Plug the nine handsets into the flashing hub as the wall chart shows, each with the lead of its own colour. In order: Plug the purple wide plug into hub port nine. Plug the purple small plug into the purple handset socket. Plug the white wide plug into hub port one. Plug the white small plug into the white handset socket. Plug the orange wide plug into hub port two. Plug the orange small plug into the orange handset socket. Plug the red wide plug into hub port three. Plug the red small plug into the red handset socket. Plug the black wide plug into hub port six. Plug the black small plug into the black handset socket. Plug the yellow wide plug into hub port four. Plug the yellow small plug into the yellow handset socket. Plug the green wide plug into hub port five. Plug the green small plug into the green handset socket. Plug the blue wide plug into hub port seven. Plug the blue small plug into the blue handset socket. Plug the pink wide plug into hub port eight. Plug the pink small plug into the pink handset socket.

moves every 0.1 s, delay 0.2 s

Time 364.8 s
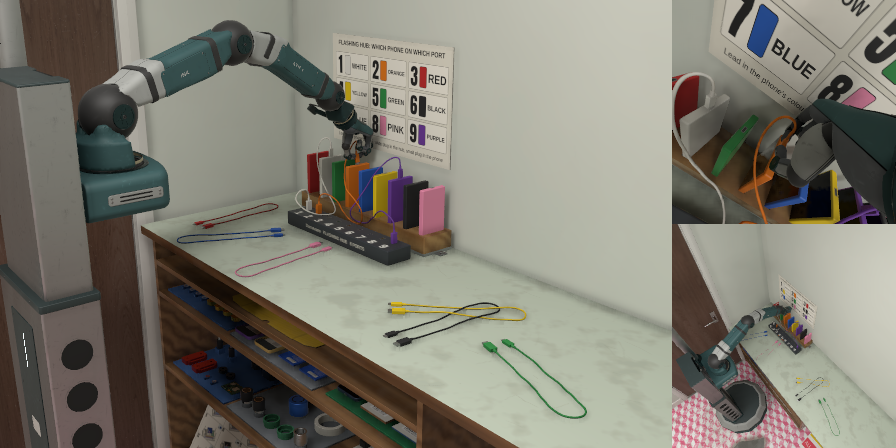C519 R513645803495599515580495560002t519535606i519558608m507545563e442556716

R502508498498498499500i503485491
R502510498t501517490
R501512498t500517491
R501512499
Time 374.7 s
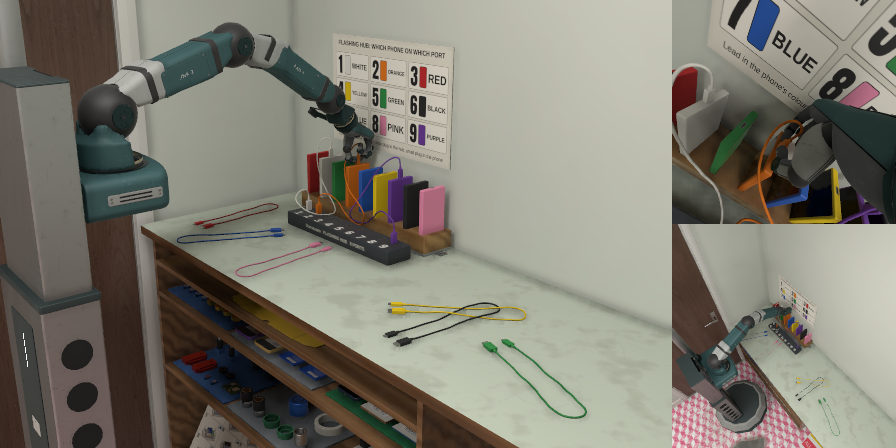C519 R514647803495599515580495560001t517535606i519558608m507545563e442557716

Rt501497501i501503500
hold
hold
Rt500499499
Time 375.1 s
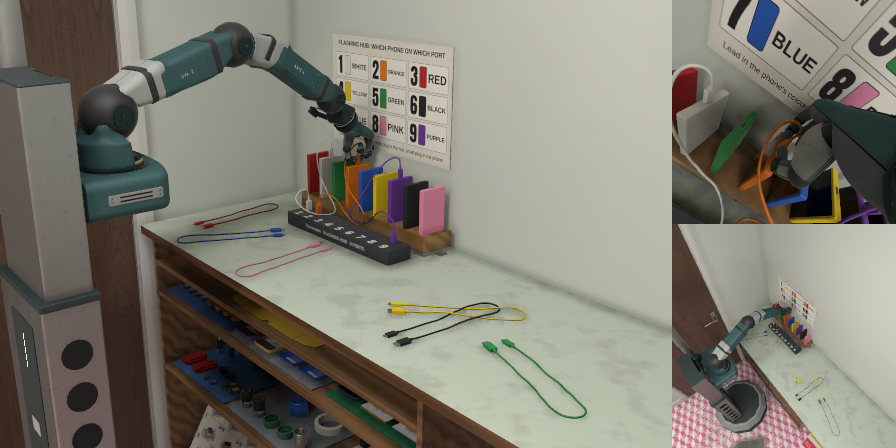C519 R514647802495599515580495560004t517533606i519559608m507545563e442557716

Rt500501499i500503500
R501499500
R504494495499500500500i500504501
R506487490
R502476487499500500500i500504501
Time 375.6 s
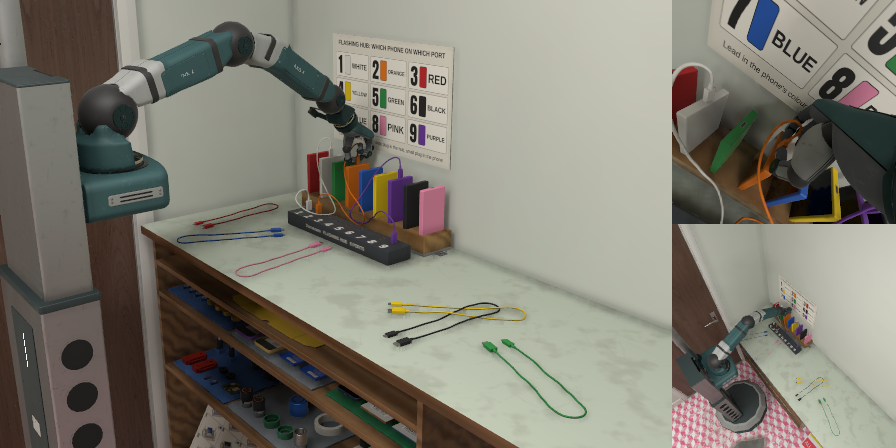C519 R514647802496599515580495560005t517533606i519559607m507545563e442557716

R494467487499499500500
R480465488498496498500i499501500m500499504
R467469490497493497500t500494502i499504500m500498507
R456478493496489496500i498504500m500498507
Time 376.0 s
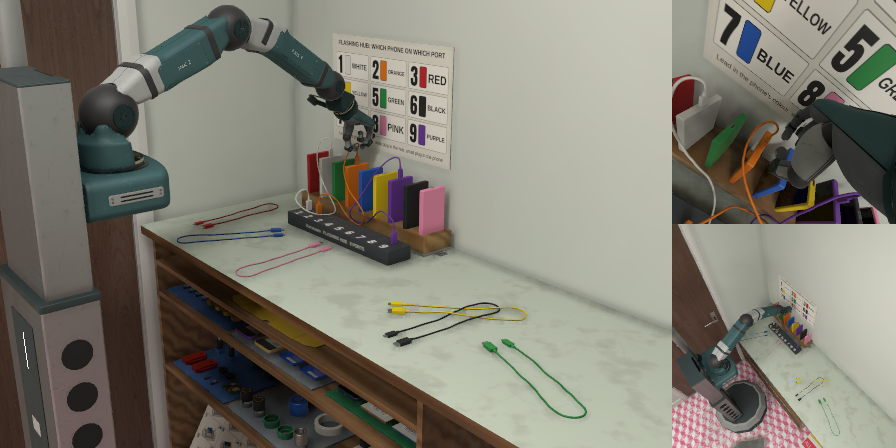C519 R513636797497599513579494561006t517533606i519563608m507545563e441548713

R448490497495485494500m500500506
R445502499495484494500t500498499m500500505
R445512500495484494500
R448521501496484494500
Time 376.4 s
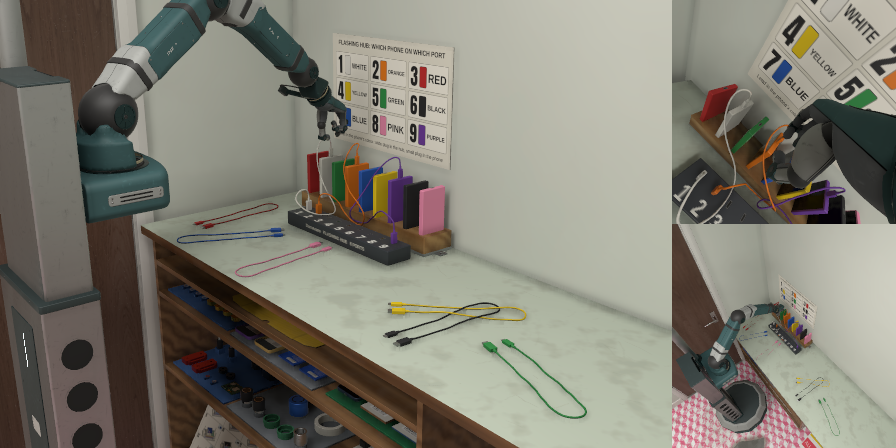C519 R491629794504600507564492577013t517527607i517567608m507543572e428529708

R450528501496485494500
R451532500497485494500
R452532500497485494500
R452531500497485494500
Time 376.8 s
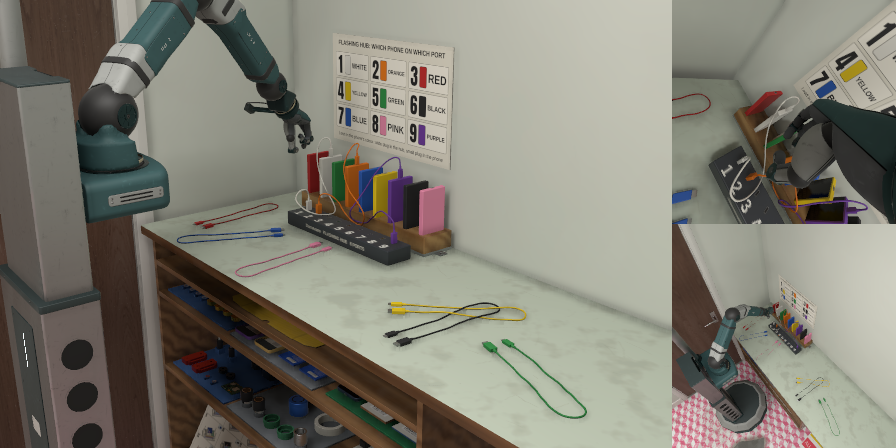C519 R473638793511599504546491588013t517527606i517567608m507543574e423527710

R452531500497484494500
R452532500497484494500
R451532500498484494500
R452531500498484494500
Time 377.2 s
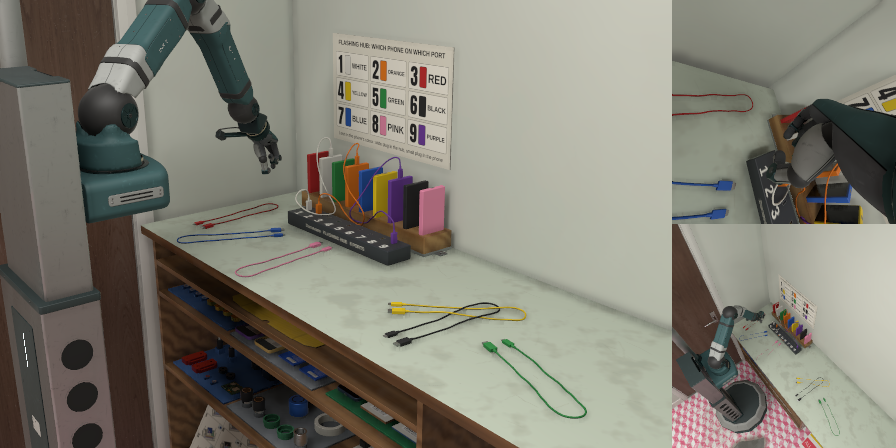C519 R453652793520598503523492597013t517527606i517567608m507543574e418529715

R452531500498484493500
R452532500499483493500
R452531500499484493500
R456528499499485494500
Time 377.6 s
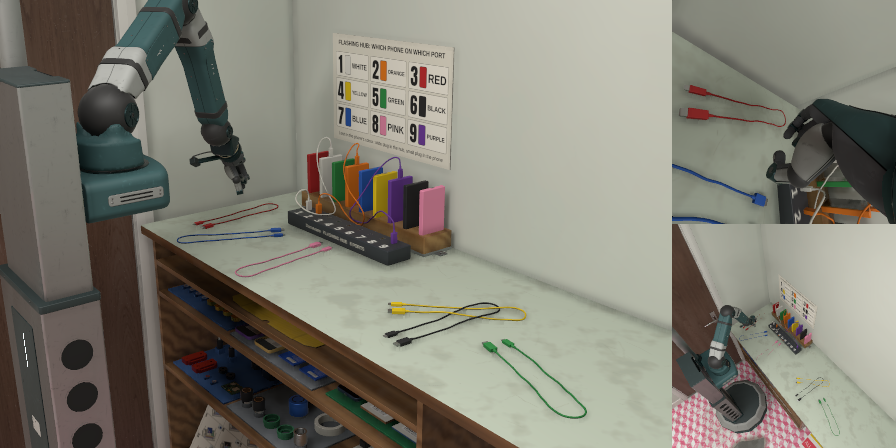C519 R434665792529596507499494600013t517527606i517567608m507543574e411535723

R462524499499487495500
R469519500500489496500
R476515500500492497500
R486508500
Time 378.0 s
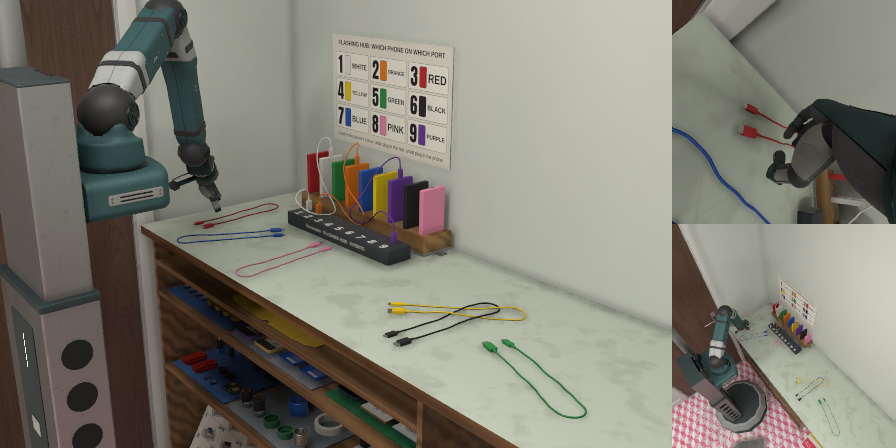C519 R415677792536593513475496597013t517527606i517567608m507543574e402545731

R494502500500498500500
hold
R499500500500500500500
R500500500
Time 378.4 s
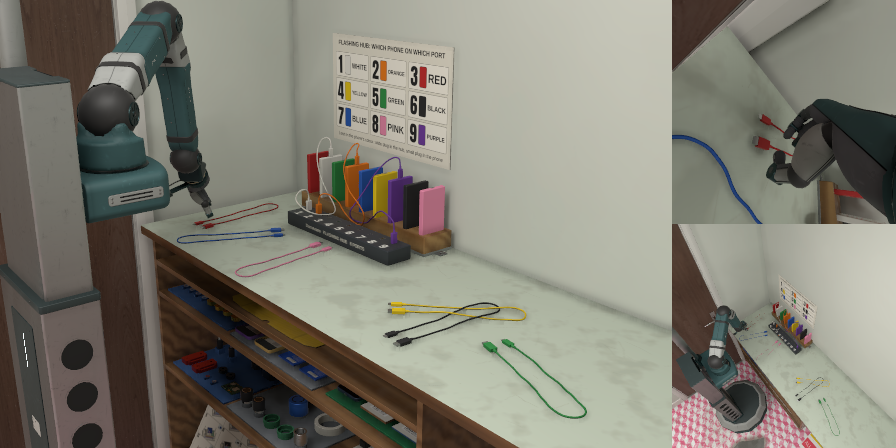C519 R412680792536592514471497596013t517527606i517567608m507543574e400546732

hold
R501506501
R500517505
R500522506
R500518504
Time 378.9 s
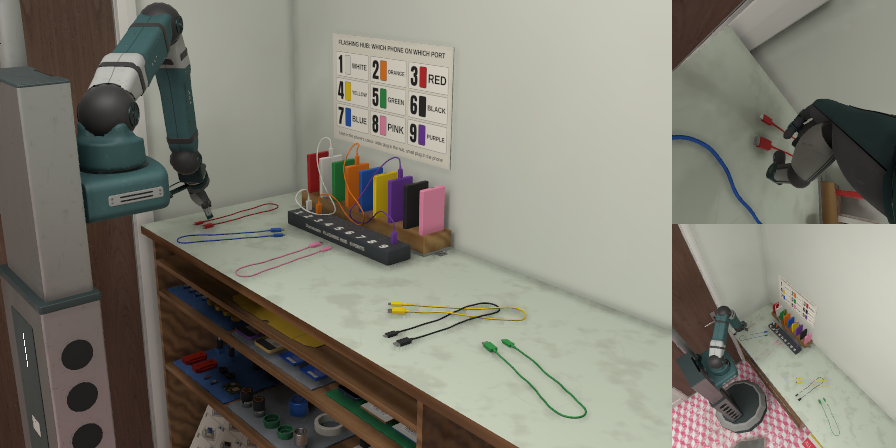C519 R412683793536592514471497596013t517527606i517567608m507543574e400549734

R500513501
R500510500
R500507500
hold
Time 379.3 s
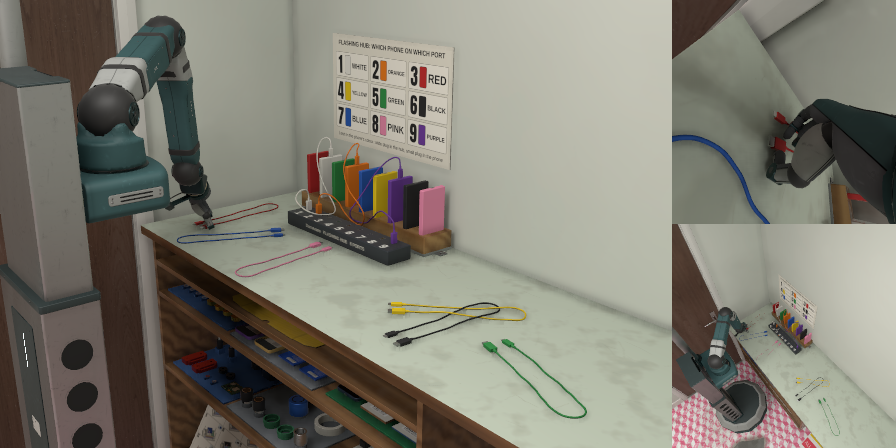C519 R412689794536592514471497596013t517527606i517567608m507543574e401556736

Rt501505500i501495500
hold
hold
R500503499i500495500
hold
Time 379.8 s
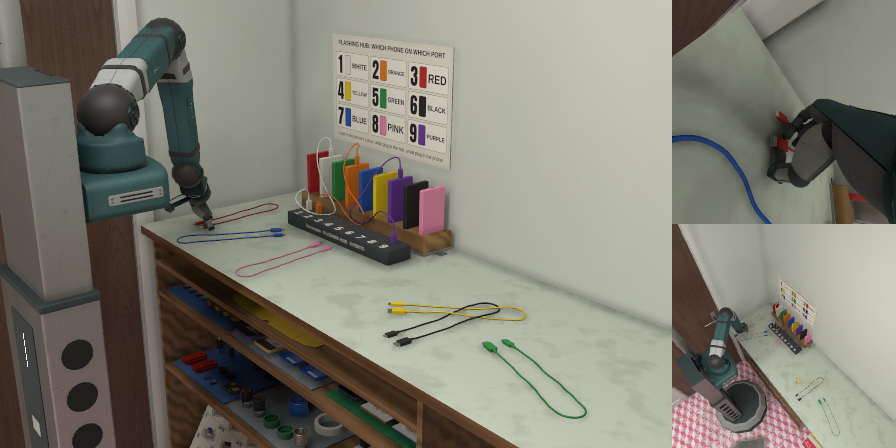C519 R412689794536592515471496596009t517530606i518564607m507543574e401556736

Rt500498501i500500501
Rt500499500i500499500m500500499
Rt500501499i500498499m500500497
R501502498t501501499
R501500498t501503499i501497499m500500497
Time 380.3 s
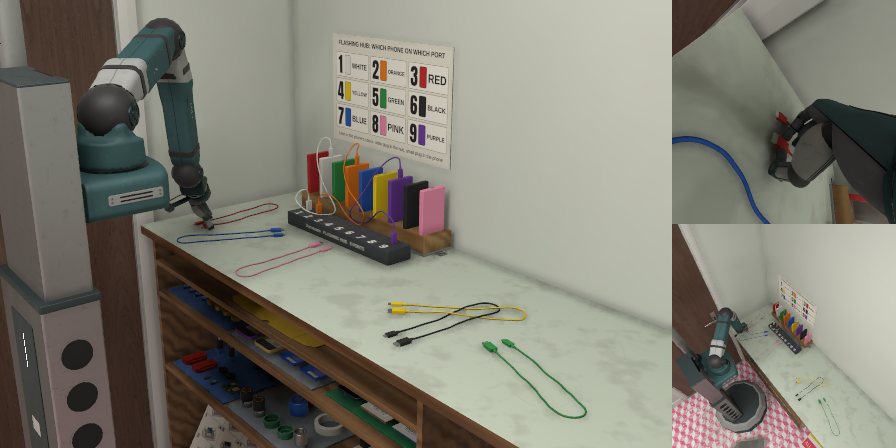C519 R412689795536592515471496596006t517531606i518561607m507543574e401556736

R500497499t501502500m500500497
R500495500m500500497
R500496500t500500501i500498500m500500497
Rm500501498
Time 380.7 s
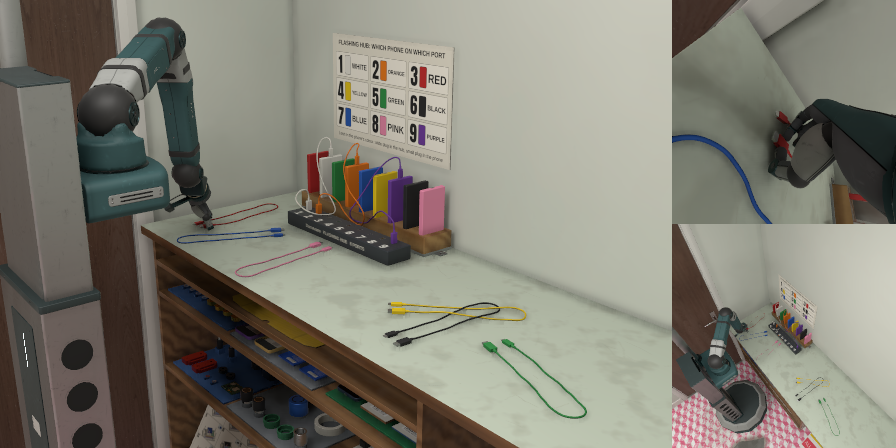C519 R412689794536592514471497596005t518532605i519560607m507543569e401555736

hold
Rt499502499i500497499
hold
R500493499500501501500
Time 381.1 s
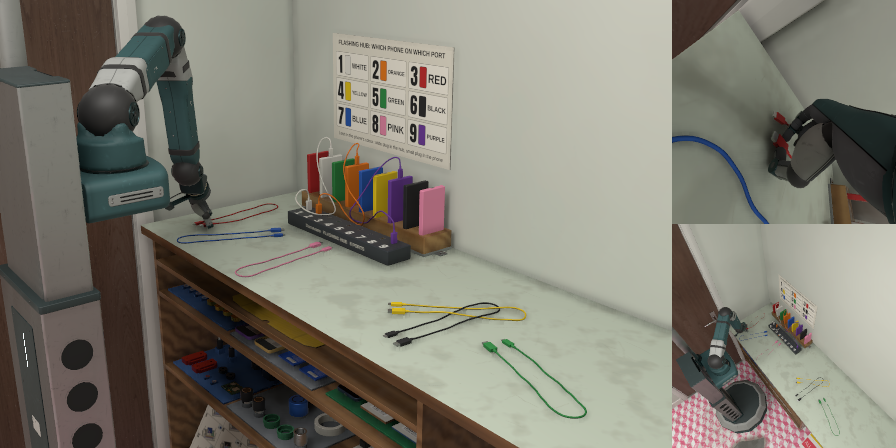C519 R412688794536592514471497596005t518532606i518560608m507544567e401555736

R500483497500503503500m500500501
R500480494500506505500i501496498
R499486492499509508500
R499494491499512511500
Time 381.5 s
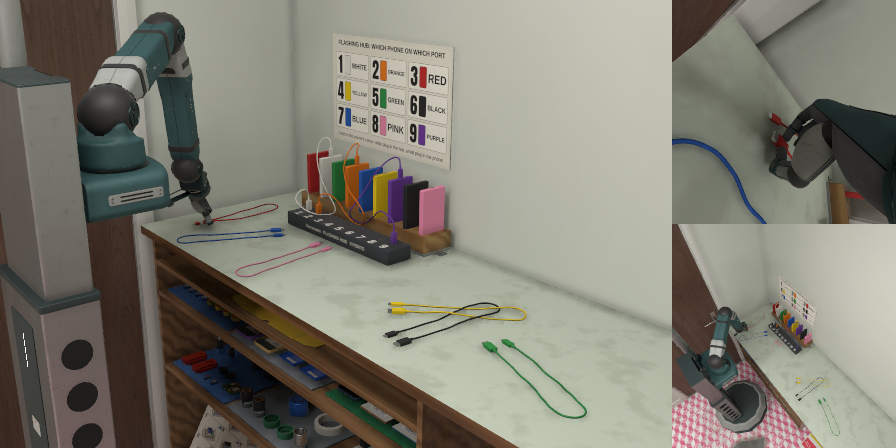C519 R412685794535593514473496596005t517533606i518560608m507544567e400551735

R499498490499513511500
R498499489499512511500
R498500490500512511500
R498501490500513511500
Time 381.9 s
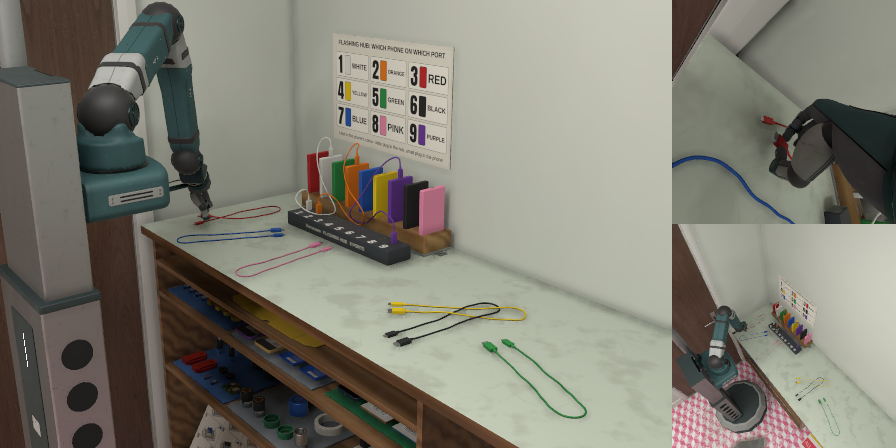C519 R411681789521597507492494600004t518533606i518560608m507544568e401546732

R499502490499513511500
R497505490499511509500
R494511492499508507500
R488514496500504505500
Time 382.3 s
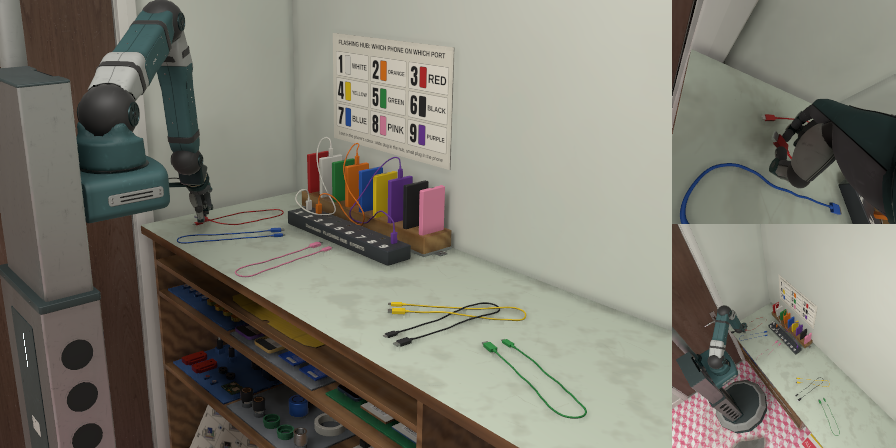C519 R409682785508600504510495599004t518533606i518560608m507544568e402545732

R481511500500499502500
R478507502500496500500
R478505502500495500500
R482506502500496500500
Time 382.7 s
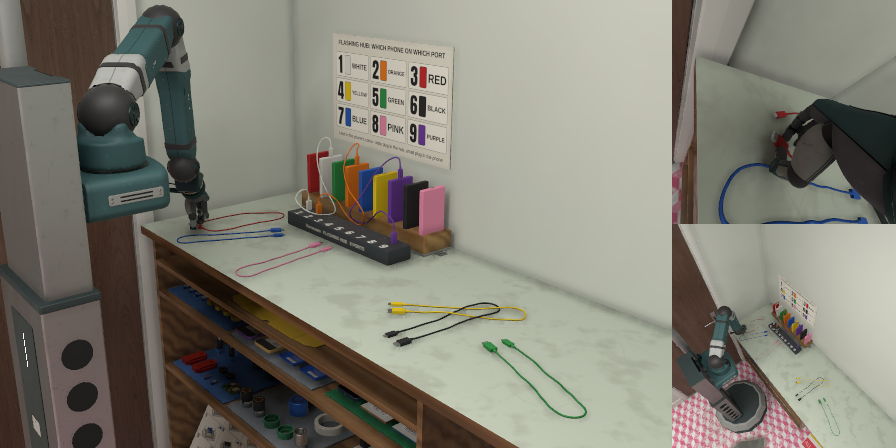C519 R404687783500600503516497599004t517533606i518560608m507544568e400549734

R489507501500497500500
R494506501i500498499
R497503500t501500500i500500501
Rt500498500i500503500
